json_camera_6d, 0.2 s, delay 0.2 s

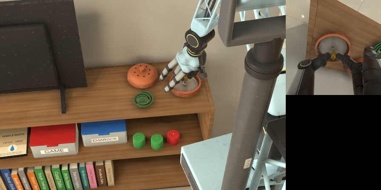R 179 -77 1824, -10 50 86, -92 29 -27, 12, tips 0 -19 175, 30 103 173, 0 17 178, -30 94 176. Base. Camera 1358, -2 -68 -73
{"arm": {"position": [0.179, -0.077, 1.824], "rotation": [0.385, 0.814, -0.435, -0.918, 0.288, -0.273], "gripper": 0.012, "thumb": [0.000, -0.019, 0.175], "index": [0.030, 0.103, 0.173], "middle": [0.000, 0.017, 0.178], "ring": [-0.030, 0.094, 0.176]}, "base": [0.000, 0.000, 0.000]}

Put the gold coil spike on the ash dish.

{"arm": {"position": [0.179, -0.065, 1.836], "rotation": [0.385, 0.815, -0.433, -0.918, 0.289, -0.272], "gripper": 0.000, "thumb": [0.000, -0.010, 0.172], "index": [0.030, 0.108, 0.170], "middle": [0.000, 0.003, 0.172], "ring": [-0.030, 0.094, 0.176]}, "base": [0.000, 0.000, 0.000]}
